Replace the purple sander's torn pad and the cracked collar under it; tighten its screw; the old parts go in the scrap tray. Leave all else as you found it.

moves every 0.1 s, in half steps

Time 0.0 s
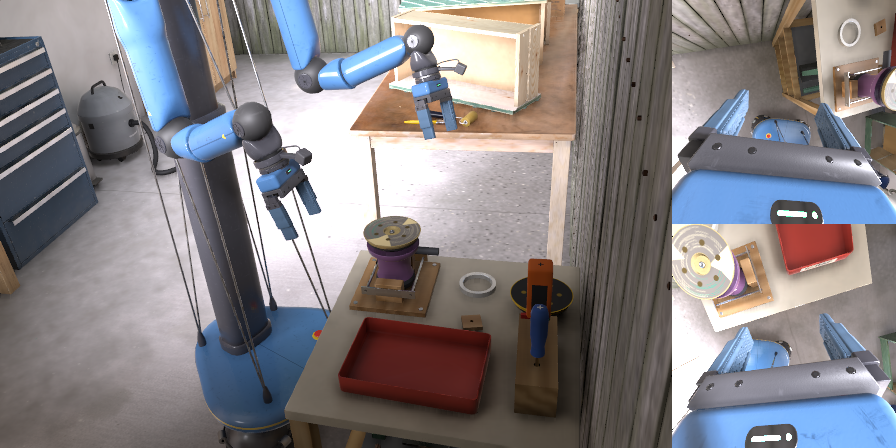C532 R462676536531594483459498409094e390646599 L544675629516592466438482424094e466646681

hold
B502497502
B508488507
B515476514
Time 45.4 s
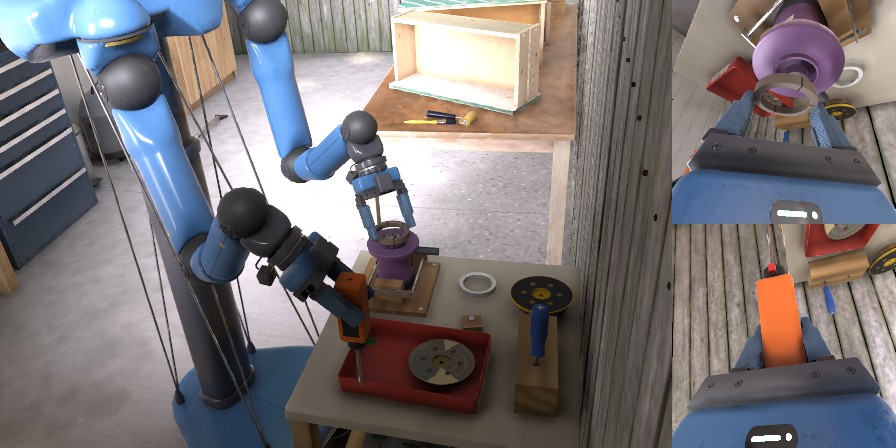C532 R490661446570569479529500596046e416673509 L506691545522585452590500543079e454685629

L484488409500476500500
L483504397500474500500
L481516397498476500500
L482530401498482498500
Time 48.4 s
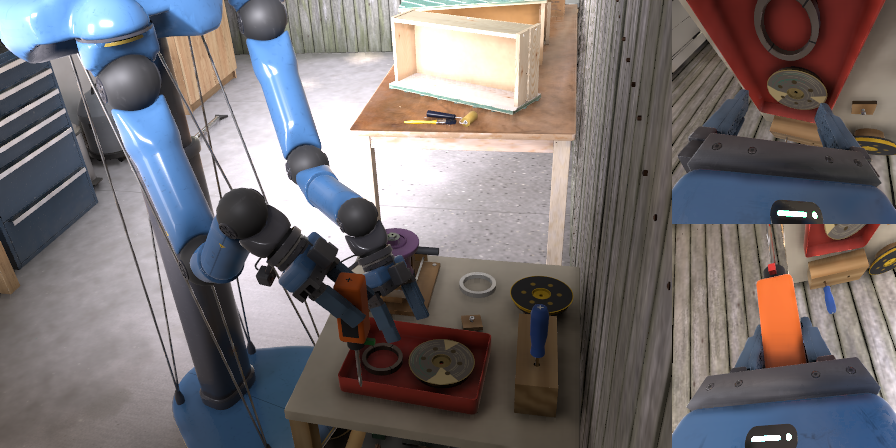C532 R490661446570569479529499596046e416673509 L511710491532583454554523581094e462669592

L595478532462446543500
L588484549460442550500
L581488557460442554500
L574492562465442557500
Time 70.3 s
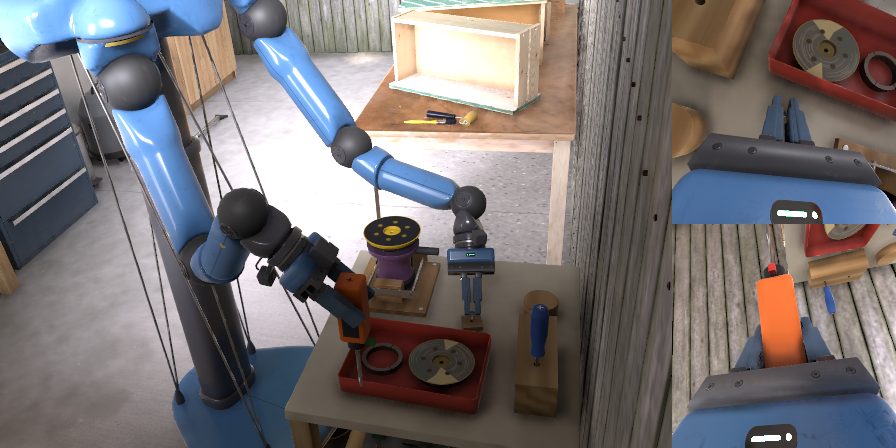C532 R490661446570569479529499596046e416673509 L542722512491571430401501513010e488667605

L498430500
L498416500
L498406502
L495402506
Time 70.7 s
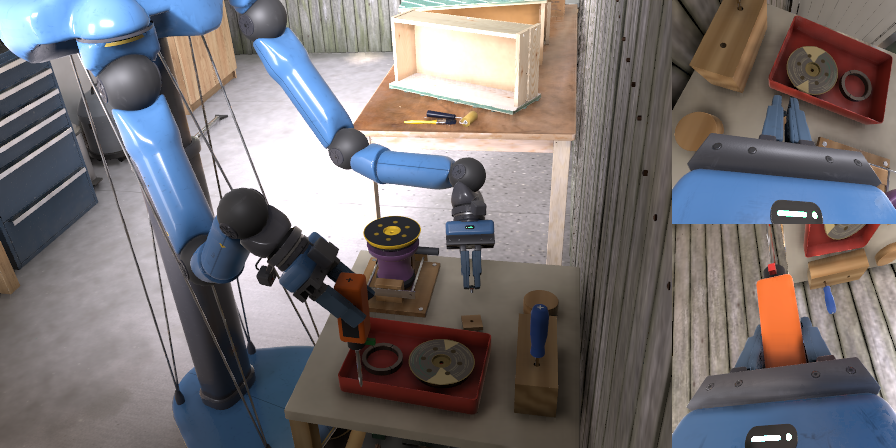C532 R490661446570569479529499596046e416673509 L542707513491571430401501513010e486668606

L482408522
L465418539
L449442559
L438466572
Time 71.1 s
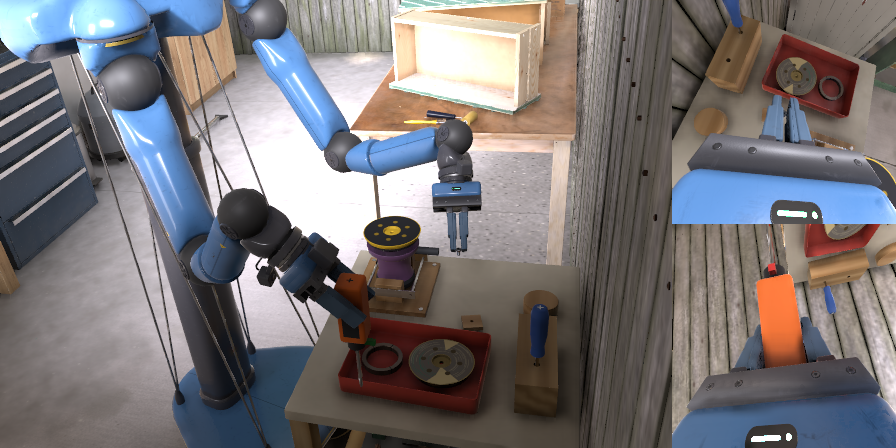C532 R490661446570569480529499596046e416673509 L537688519492571430401501513010e482672610

L434484576
L432494578
L432500578
L434502576
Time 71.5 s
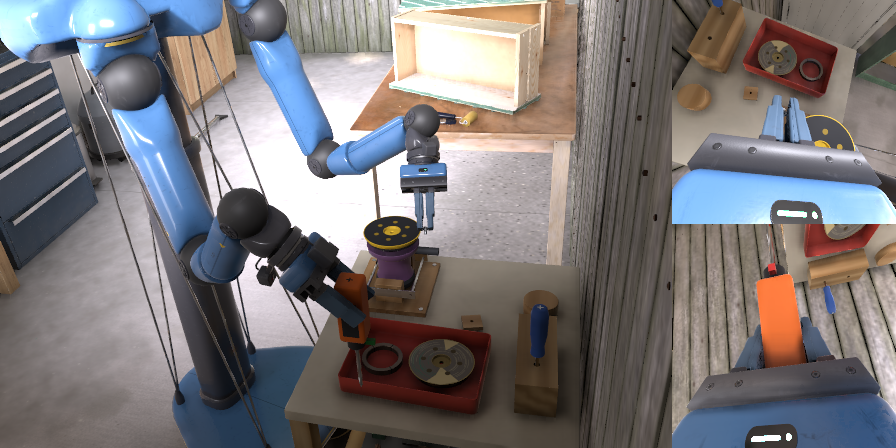C532 R490661446570569479529499596046e416673509 L521685538492571430401501513010e470681622

L440502567
L449502559
L458502548
L467502537
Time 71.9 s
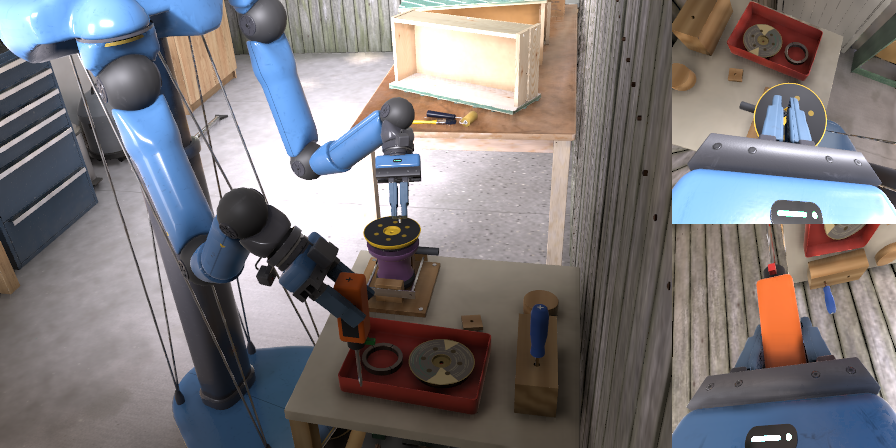C532 R490661446570569479529499596046e416673509 L509685551491571430401501513010e459685632

L478502524
L487500513
L495500506
hold
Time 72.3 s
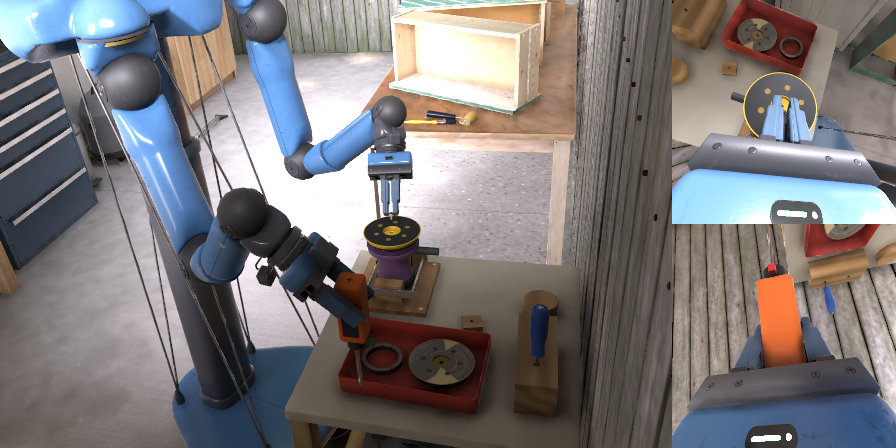C532 R490661446570569479529499596046e416673509 L506685555491571430401500513010e455686634

hold
hold
hold
L497508490
L496516480
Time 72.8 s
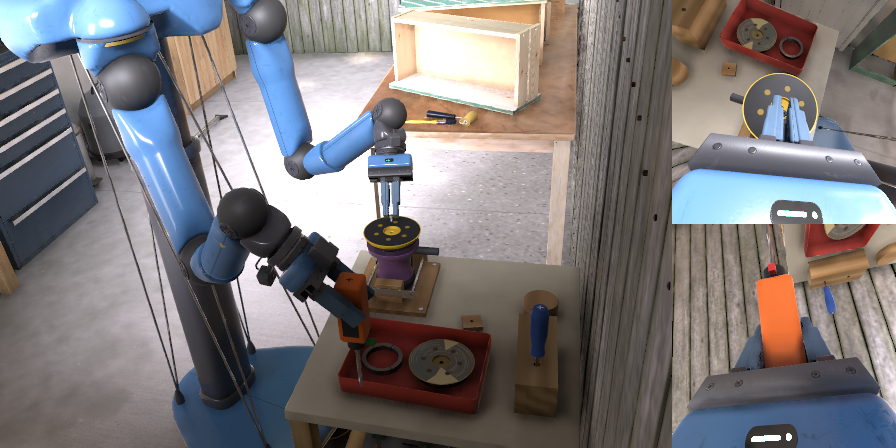C532 R490661446570569479529499596046e416673509 L506687553491571430401500513010e455686634

L496518482
L499516486
L499514492
L500512498
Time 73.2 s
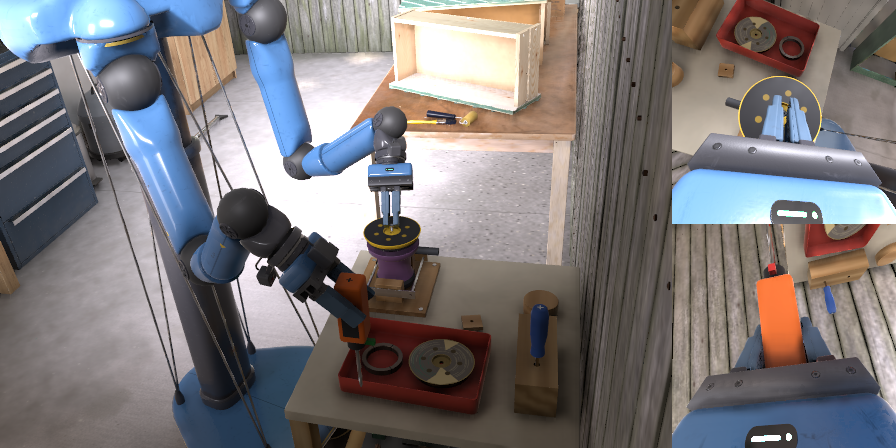C532 R490661446570569479529499596046e416673509 L506690550491571430401500513010e455686634

L498512502
L498512502
hold
hold
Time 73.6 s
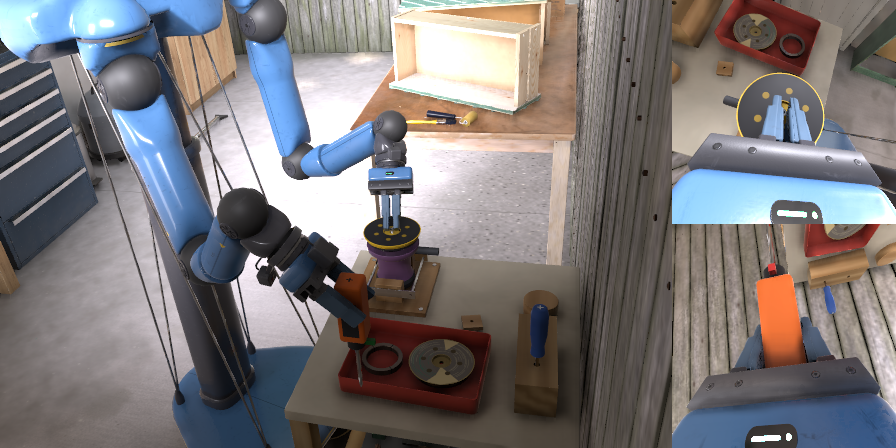C532 R490661446570569479529499596046e416673509 L506692550491571430401500513010e454686635

hold
L500500500500500500510
L500500500500500500504
R505494510500498500500 L500490500
R518488525 L500470502498500500500
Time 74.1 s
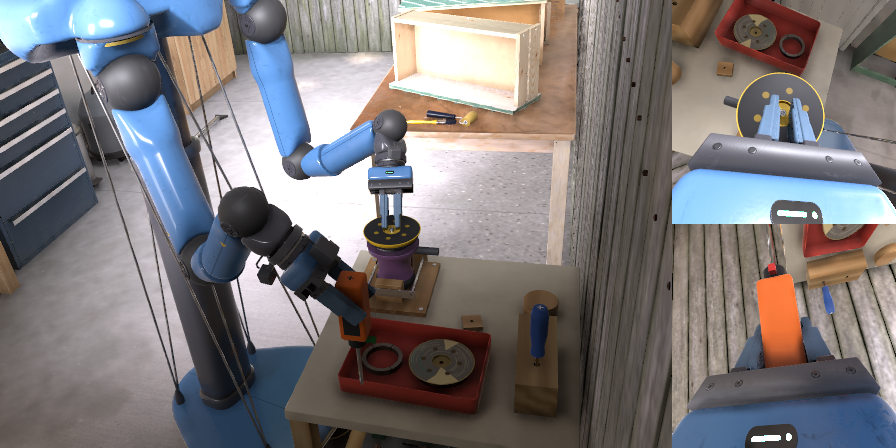C532 R491661447570569480528499596046e416673509 L506691550491571430401500513016e454686634

R534480547500496500500 L499452510486500503540
R548470570 L500442522466500505540
R553466586500494500500 L499442532452500506540
R554466590500494500500 L499448538446500507540
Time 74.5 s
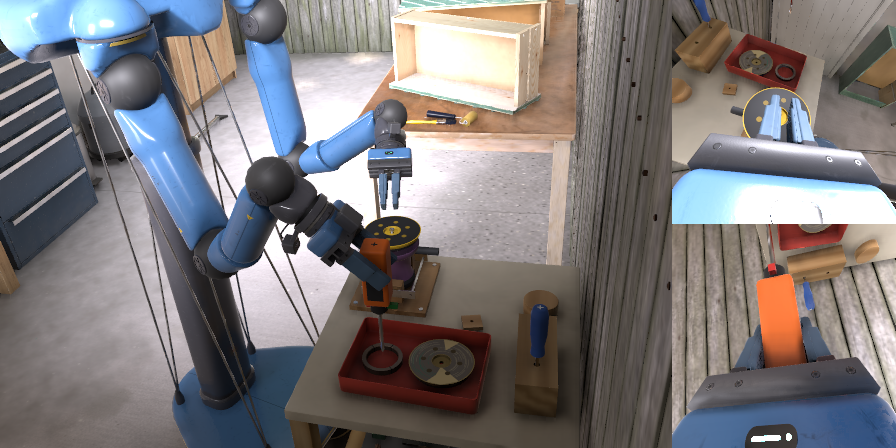C532 R501656460570569482525499597046e422672512 L506680554489553416401500513015e451687638

R550470590500494500500 L499454538444500507540
R544474593500494498500 L499458536446500507540
R538476595500494498500 L499464532454500506540
R534478597500494500500 L500470528462500505538
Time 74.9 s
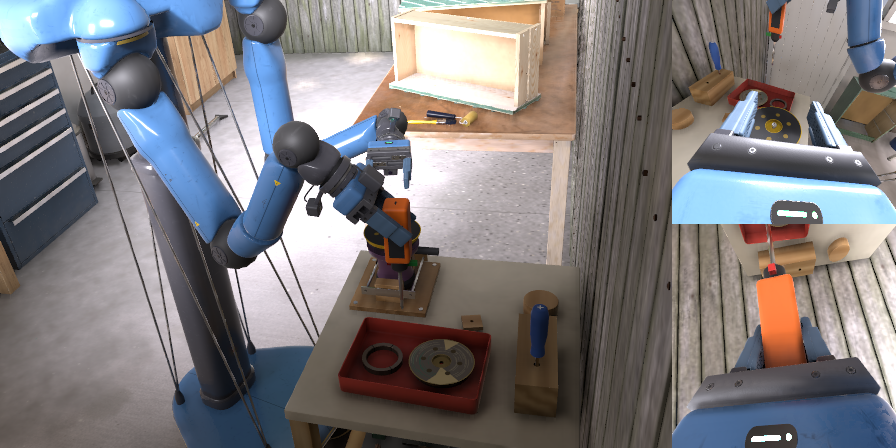C532 R511650481571568485521500598046e429672520 L506671562487517402401500513071e442687643

R529482600500494500500 L500478522472500504500
R523484602 L499486514482500502500
R517486605500496500500 L499492506490500501500
R509490606500494500500
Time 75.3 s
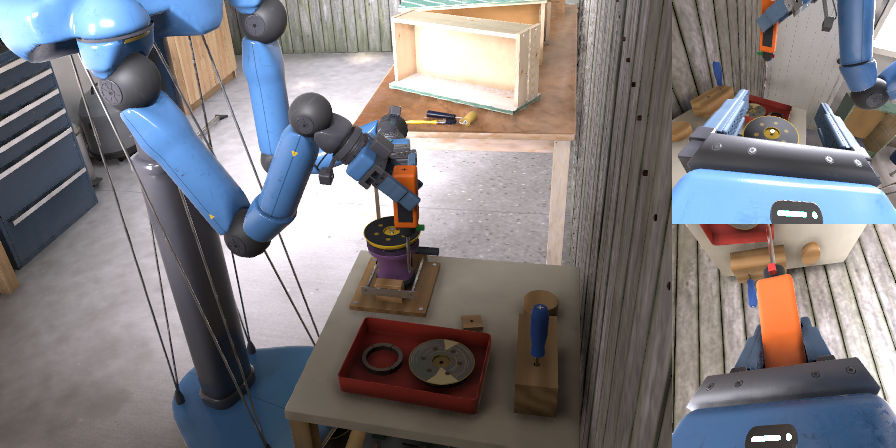C532 R517647503572569487518500598046e433673529 L506668566487502401401500513094e439687643

R503494606
R499496604500496500500
R493500605
R487502604
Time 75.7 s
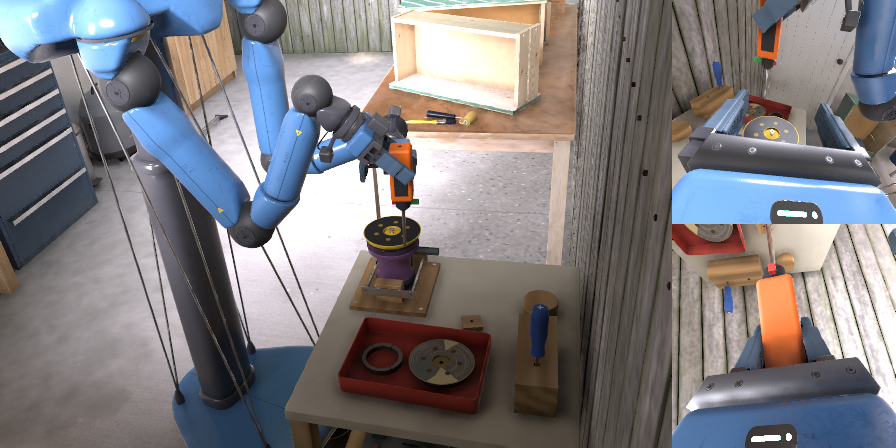C532 R517647527572569488516500599046e434675541 L506668566487502401401500513094e439687643

R482504596500498500500
R479506584500496500500
R482506570
R485504556
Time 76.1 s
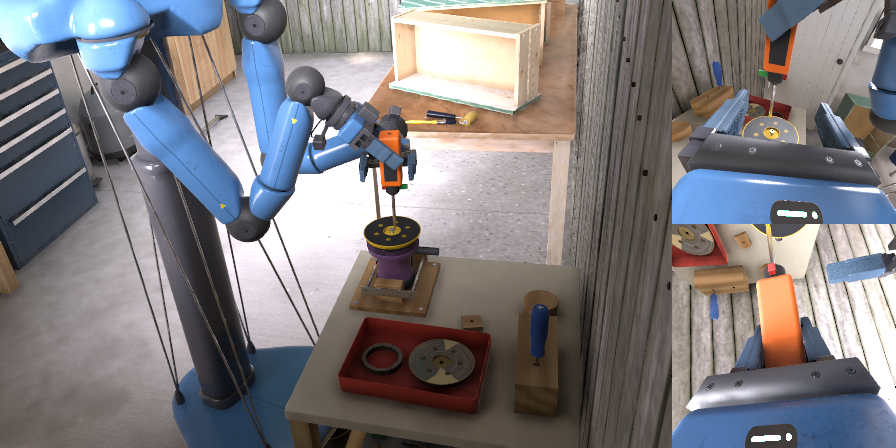C532 R513648546572569489514500599046e430677551 L506668566487502401401500513094e439687643

R487504539
R492502525
R495500514
hold
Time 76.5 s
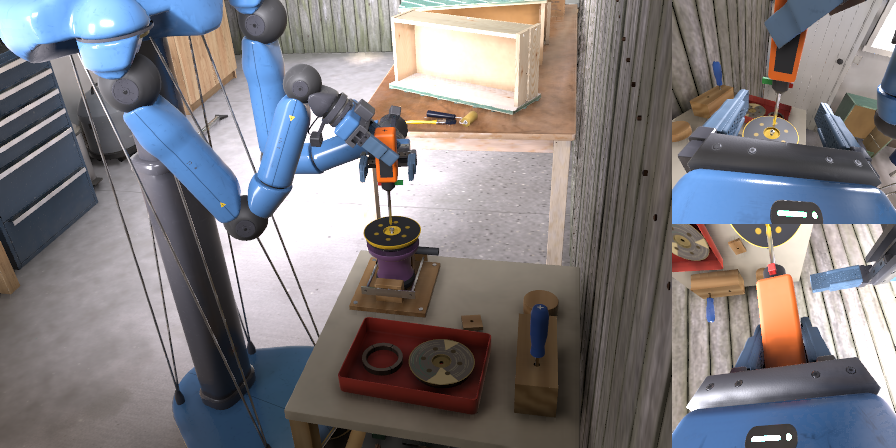C532 R511649552572569490514500599046e429678554 L506668566487502401401500513094e439687643

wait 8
R500498500
hold
hold
hold
L496500480
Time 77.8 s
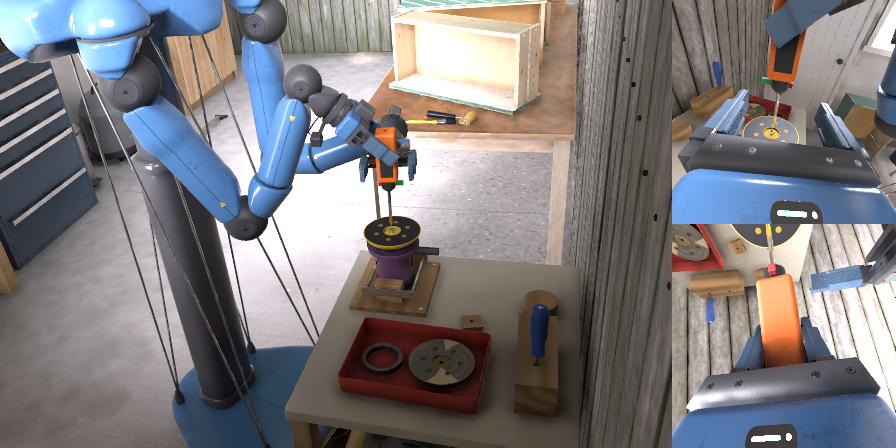C532 R511649552572569490514500599046e429678554 L506668566487502401401500513094e439687643

L492500458
L489500441
L488502435
L486502453
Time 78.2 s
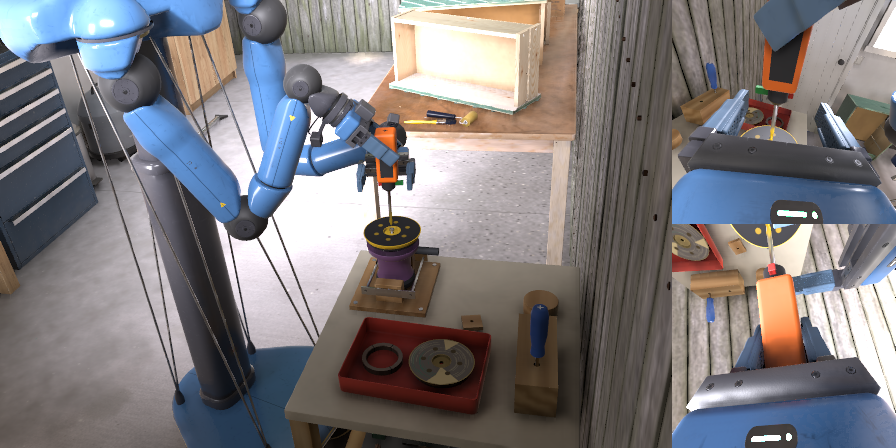C532 R511649552572569490514500599046e429678554 L504668554486502401401500514094e441687643

L484500477
L481498494
L480498500
L486498501
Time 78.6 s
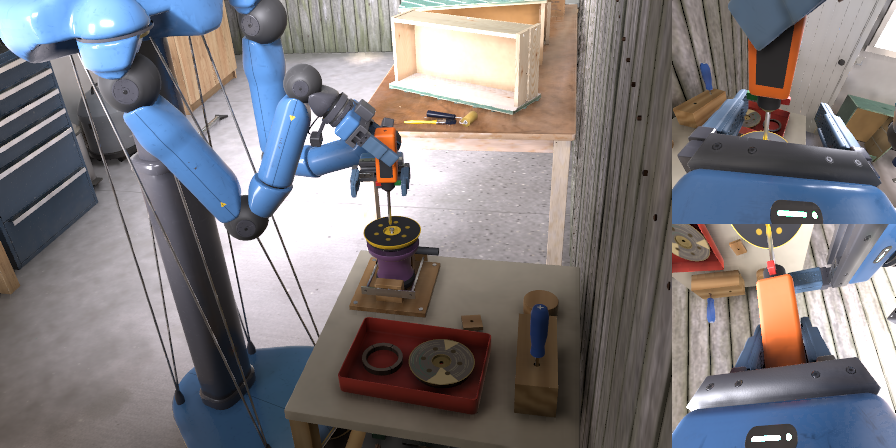C532 R511649552572569490514500599046e429678554 L500668551487502401401500513094e439687645

L498500502
L509498513
L518500527
L524504546502504500500
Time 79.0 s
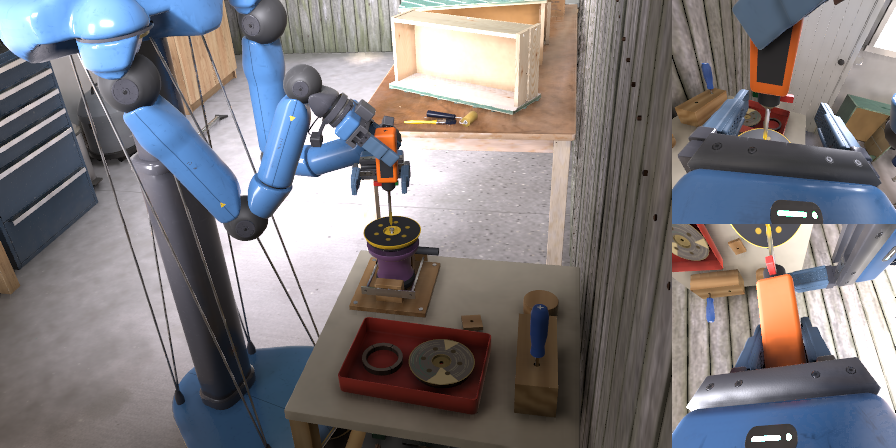C532 R511649552572569490514500599046e429678554 L502668554487502401401500513094e439687644

L527508558504510500500
L540518541508522497500
L556528515512532497500
L556530501514534497500
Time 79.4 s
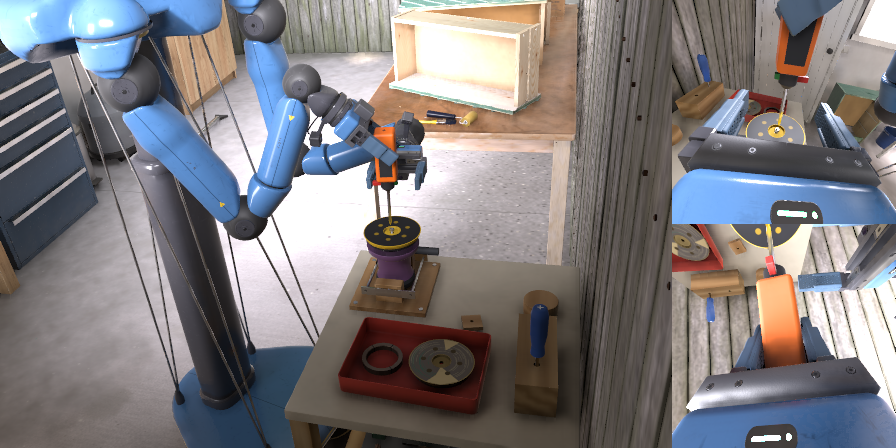C532 R511649552572568490514500599046e429678554 L511672562472507404404500528094e453686640

R502500498 L550526498514532495500
L538520499510524495500
L526514500508518495500
R496500502502498498500 L516508501506512497500
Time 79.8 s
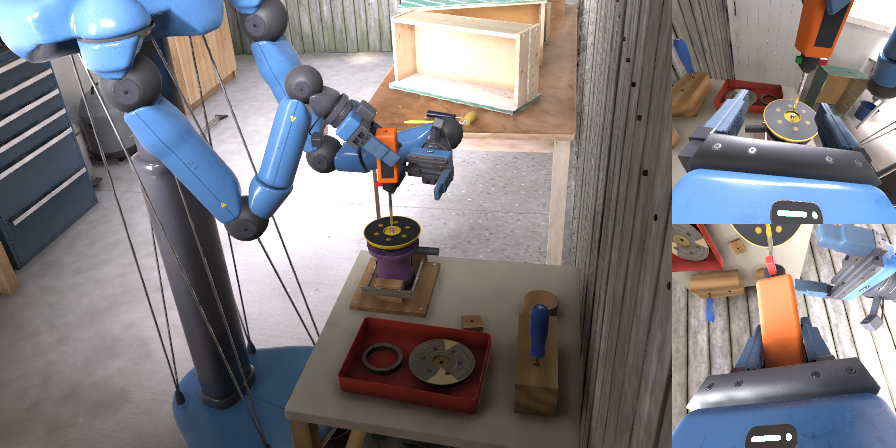C532 R512649552572569490514500599046e429678554 L520677562454515413412500547094e471682634

R496504500 L510504499504506498500
R496504500 L504502500502504498500
R498500500
L500500500
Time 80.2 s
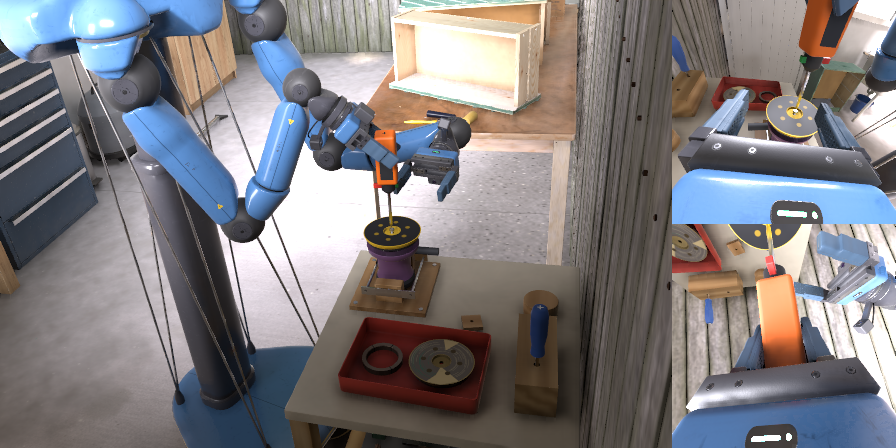C532 R511650552573568491513499599046e427679553 L521678562451517415413500550094e474681633

hold
hold
R498502500500500498500
R498506500
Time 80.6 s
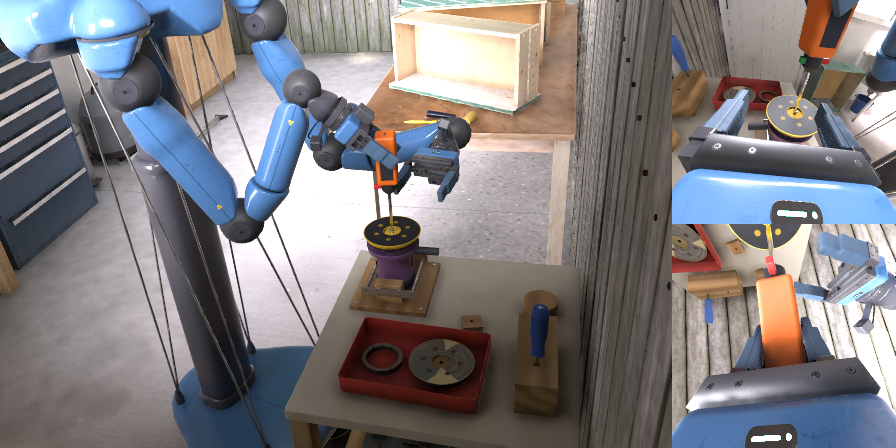C532 R511651552573568491513499599046e426679553 L521678562451517415413500550094e474681633

R498508500
R498510500
R500512500
R500512500
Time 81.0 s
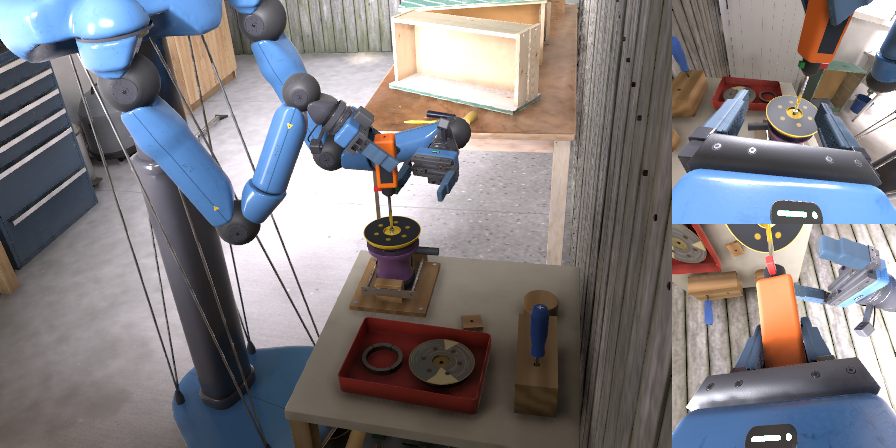C532 R511652552573567491513499599046e424680553 L521678562451517415413500550094e474681633

R502514500
hold
hold
hold
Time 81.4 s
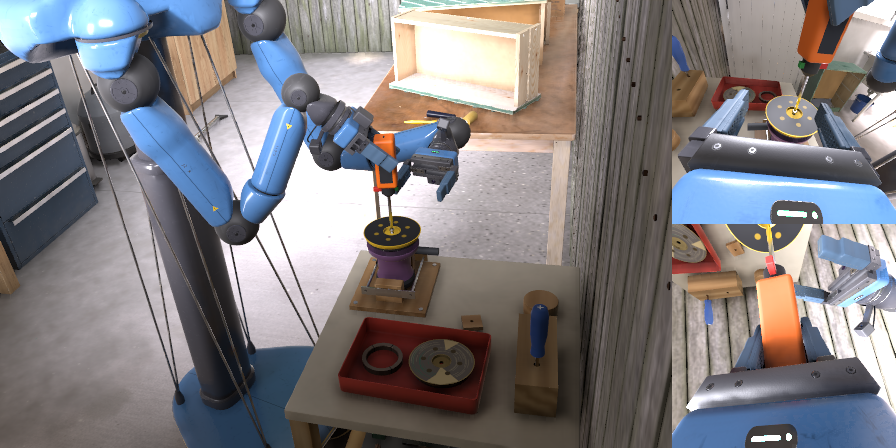C532 R511652552574567491513499599046e424680553 L521678562451517415413500550094e474681633

hold
hold
R502514500
hold
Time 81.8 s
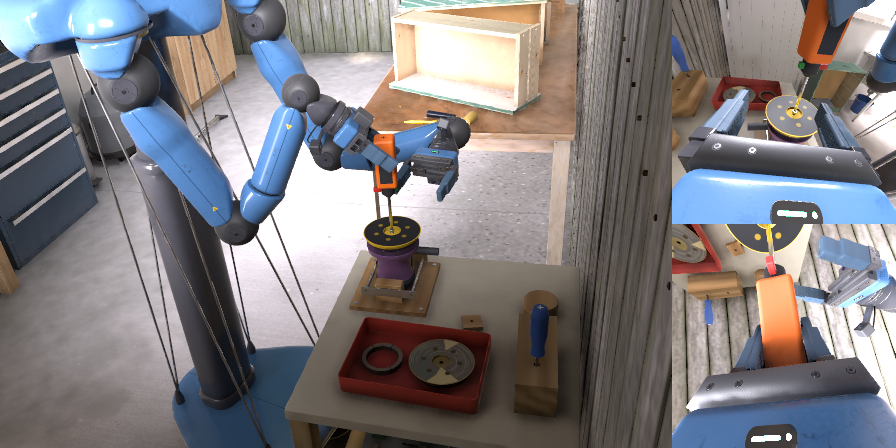C532 R511653552574567491513499599046e424680553 L521678562451517415413500550094e474681633

R504514500
R504516498
hold
hold
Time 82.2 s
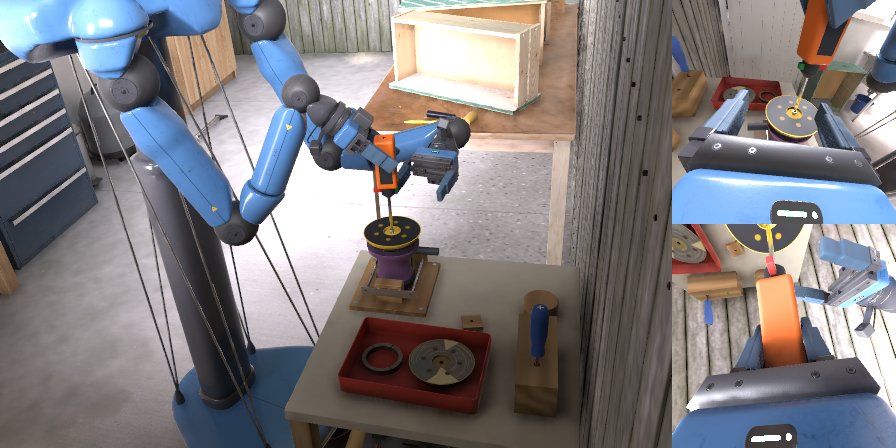C532 R511653552574567491513499599046e424680553 L521678562451517415413500550094e474681633

hold
hold
R504514500
hold
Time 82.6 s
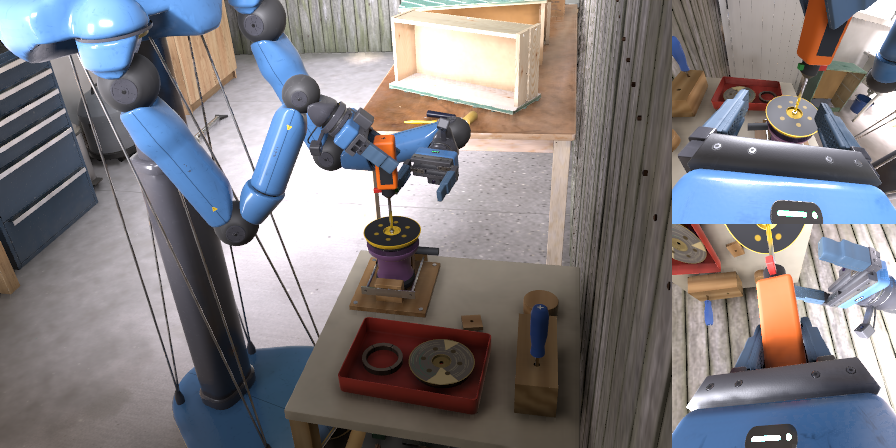C532 R511653552574567491513499599046e423680553 L521678562451517415413500550094e474681633

R502514500
hold
hold
hold
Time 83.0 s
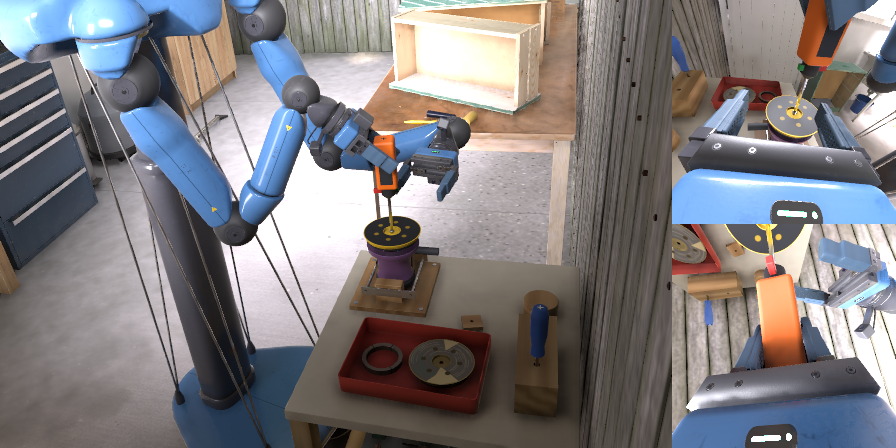C532 R511653552574567491513499599046e423680553 L521678562451517415413500550094e474681633

hold
hold
hold
R502512500
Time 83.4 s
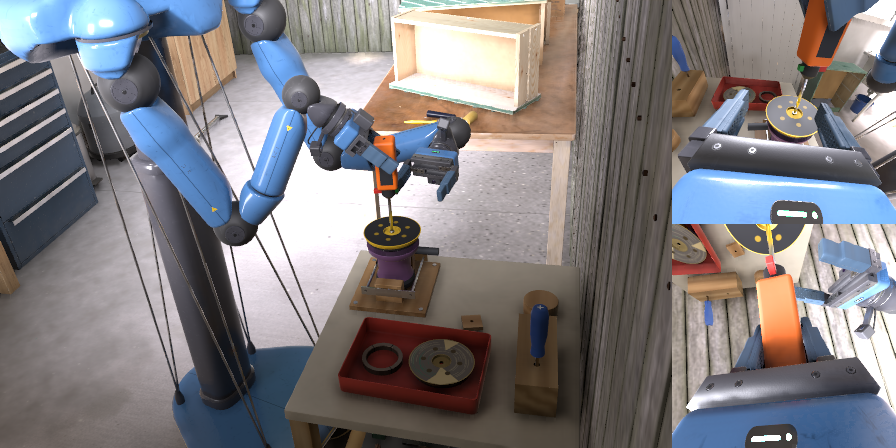C532 R511654552574567491513499599046e423680553 L521678562451517415413500550094e474681633

hold
R502512500
hold
hold
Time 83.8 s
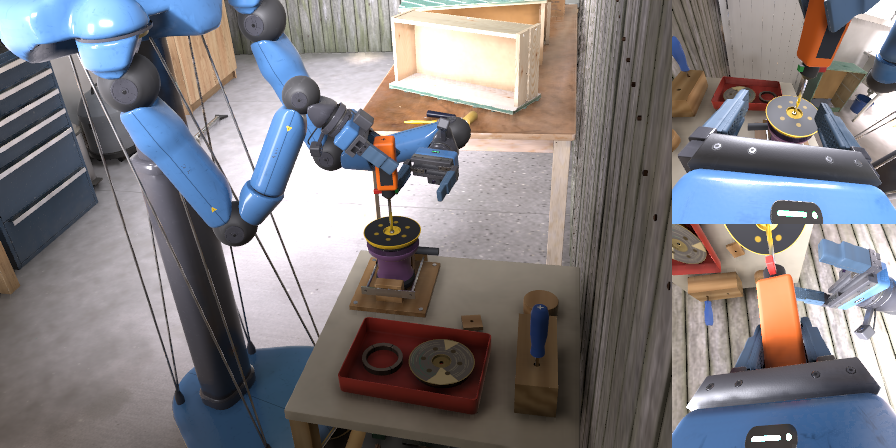C532 R511654552574567491513499599046e423680553 L521678562451517415413500550094e474681633

R504512498
hold
R502512500
hold
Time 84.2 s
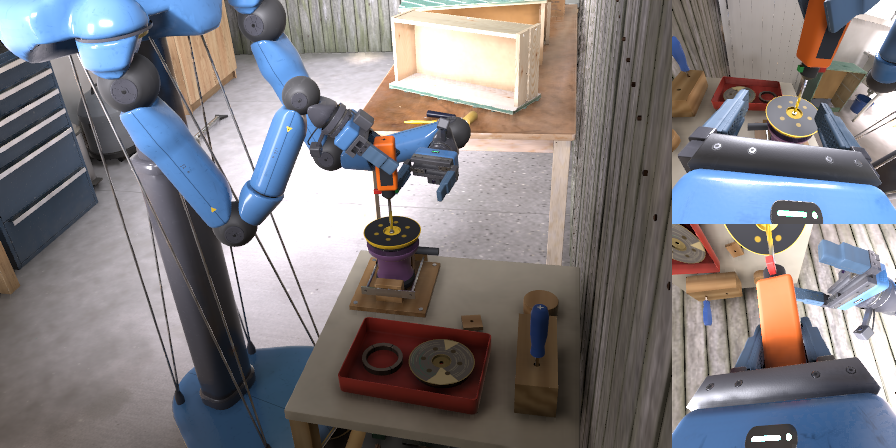C532 R511654552574567492512500599046e423680553 L521678562451517415413500550094e474681633

hold
hold
hold
R502506498
R502502498
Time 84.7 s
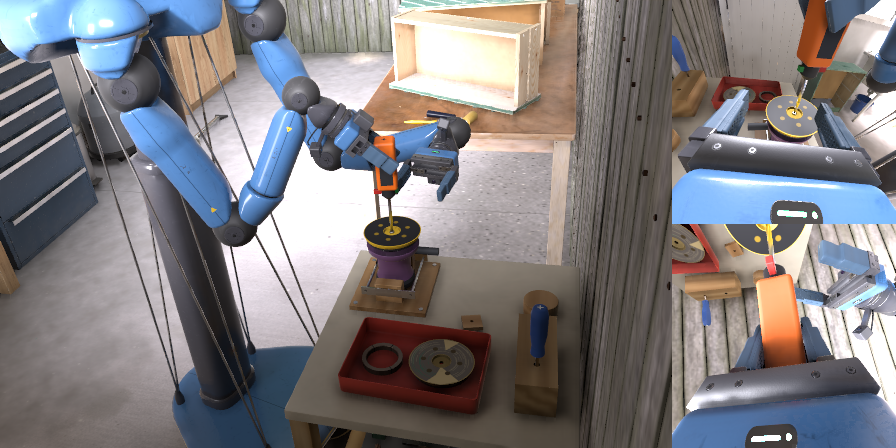C532 R511654552574567492511500599046e423680553 L521678562451517415413500550094e474681633

R502500498500500502500
R502498500500494500500 L500500500
R500496500500494500500
R500492500498496500500
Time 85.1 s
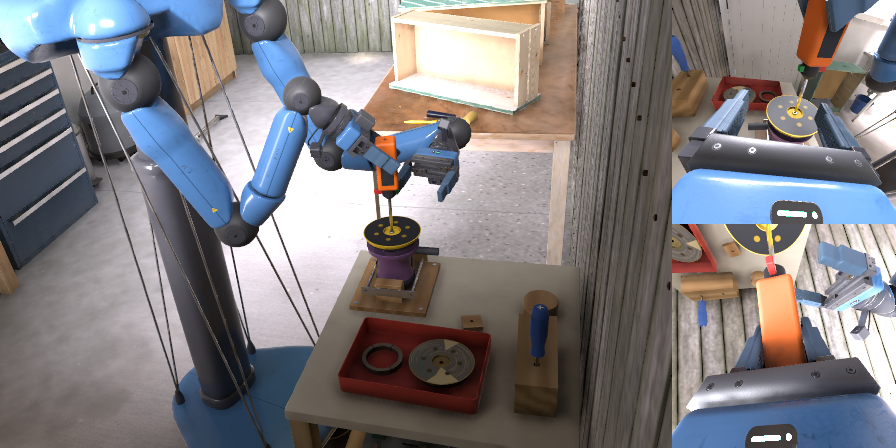C532 R511654552573568495508499600046e423680552 L521678562451517415413500550094e474681633

R500488500498496498500
R498490502
R498492502
hold
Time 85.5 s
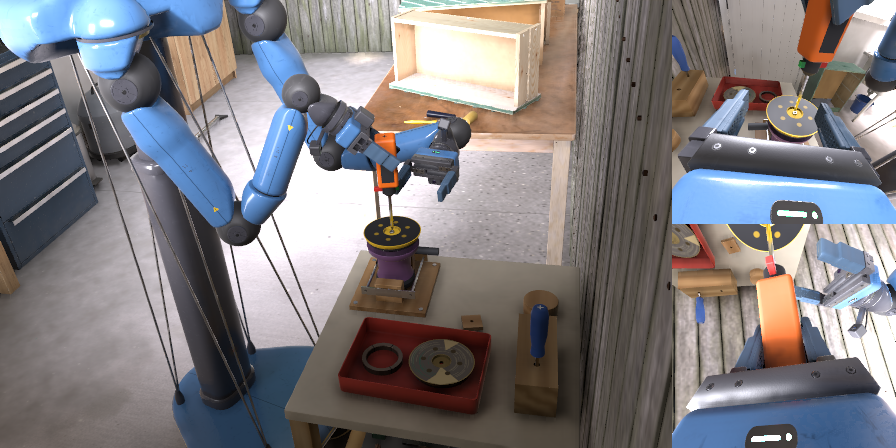C532 R511652552574567495506500600046e424680552 L521678562451517415413500550094e474681633

hold
hold
R500484498 L513508509508494497500
R502470496 L528518518515486493500
R515472483 L538526527521480488500
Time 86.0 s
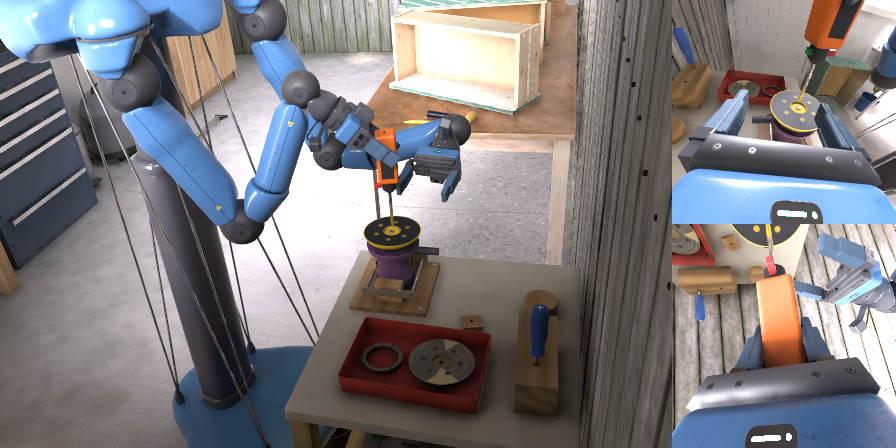C532 R511649552574567495506500600046e428678552 L524680563456524413411500545094e474681634

R529482467500502500500 L547534532527478488500
R546498448500506500500 L551534534531478489500
R560508433500508500500 L551534534531476489500
R566514426500506500500 L551534534531476489500
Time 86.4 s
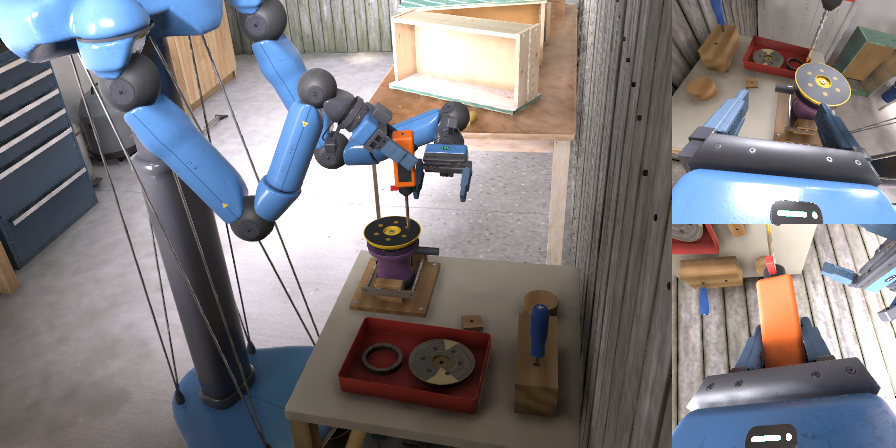C532 R521648541573568493510500600046e434675547 L535687571474546415404500529094e475681636

R564516424500506500500 L549534534532476493500
R564514424500508500500 L543528530526480494500
R564514426500508498500 L532520525520484496500
R566514426500506498500 L517510515512492499500
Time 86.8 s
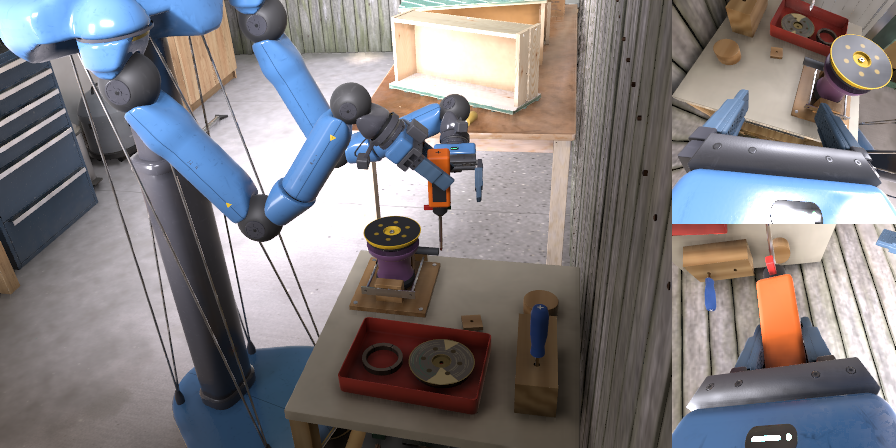C532 R536652524573568489515500599046e440671540 L545694577489563423401500514094e476681636

R566514426500506500500
R564514426500508500500 L498500500
R564514424500508498500
R564514426500506498500
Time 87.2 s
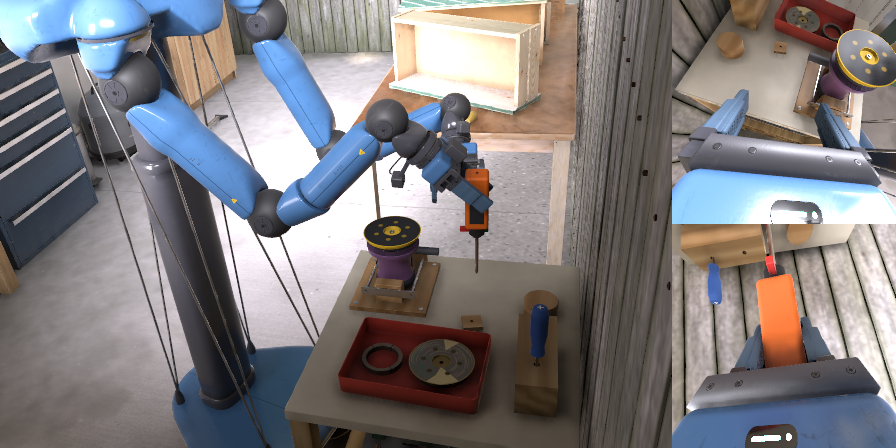C532 R549656510572568486520499598046e447664533 L546694578490564424401500513094e477681636

R566514426500506500500
R566514426500508500500
R564516428498508498500
R555522437498506498500
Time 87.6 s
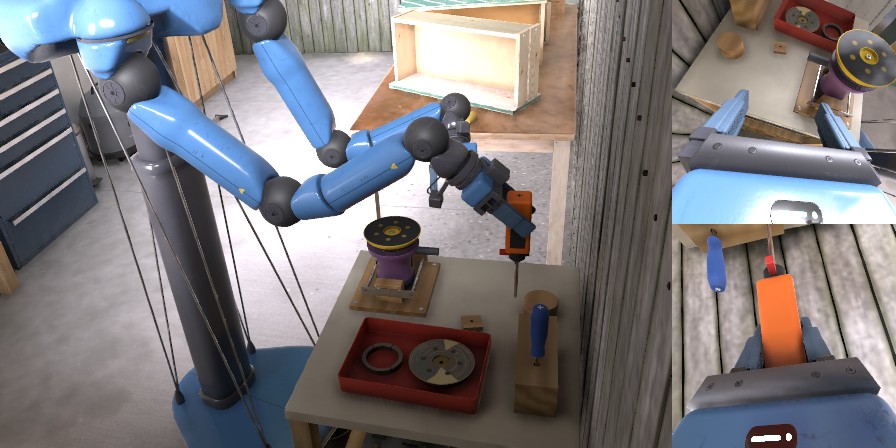C532 R564660493571568482525499597046e455654526 L546694578490564424401500513094e477681636

R544528448500504500500
R526534472
R509534489
R500522500
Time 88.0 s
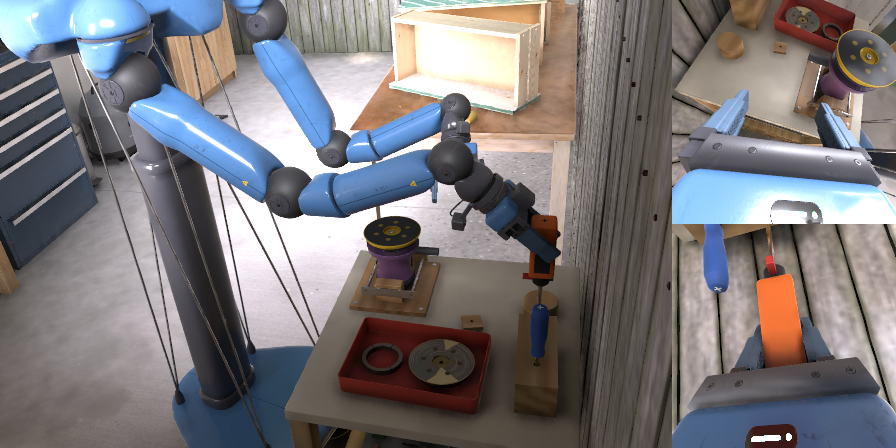C532 R572668483571568481527499596046e458648522 L546694578489564424401500513094e477681636

hold
R498498504500502500500
hold
hold
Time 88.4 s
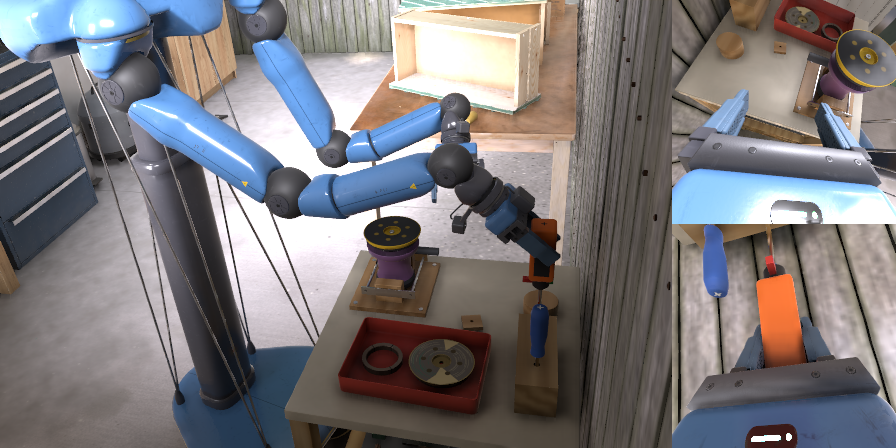C532 R572669483571568480528499596046e458649523 L546694578489564424401500513094e477681636

hold
R498510500
R496522500500498500500
R496528500
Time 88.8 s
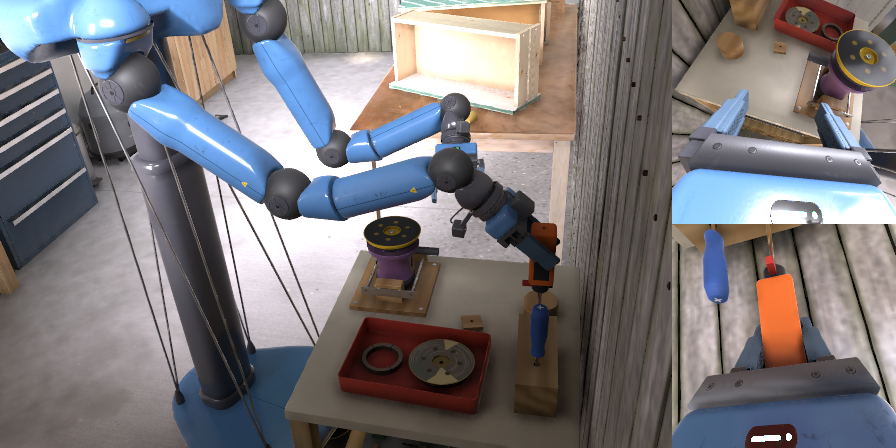C532 R572671483571568480528499596046e458650523 L546694578489564424401500513094e477681636

R498528500
R500538500
R498550500
R498552500
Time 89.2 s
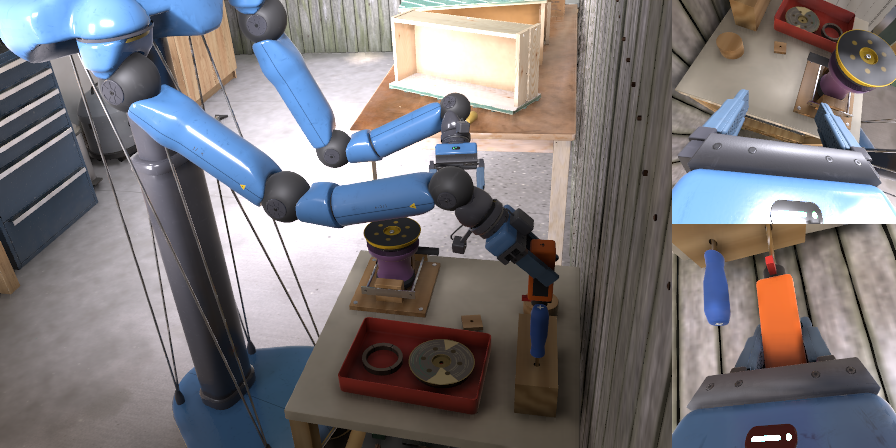C532 R572681483571568481527499596046e456651523 L546694578490564424401500513094e477681636

R498546500
R498534500
R498520500
R498508500
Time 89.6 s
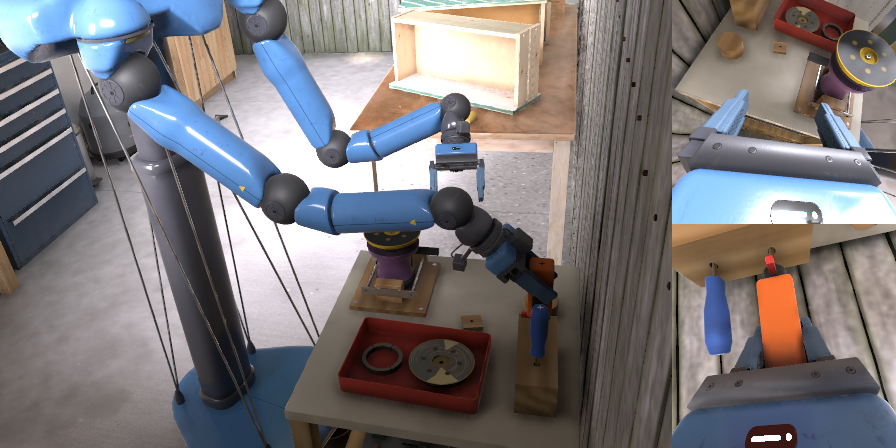C532 R572690483571568481527499596046e456652523 L546694578489564424401500513094e477681636

hold
hold
R498498498498500500526
hold
hold
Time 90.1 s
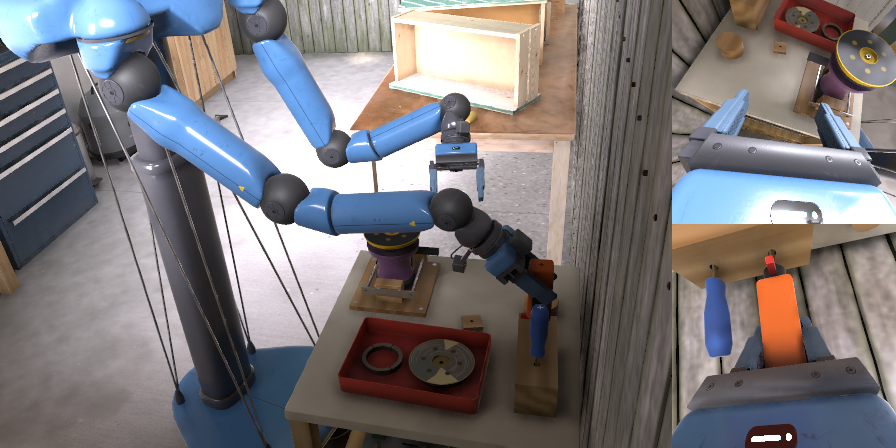C532 R572690484571568481527499596046e456652523 L546694578489564424401500513094e477681636

hold
hold
hold
R492494505
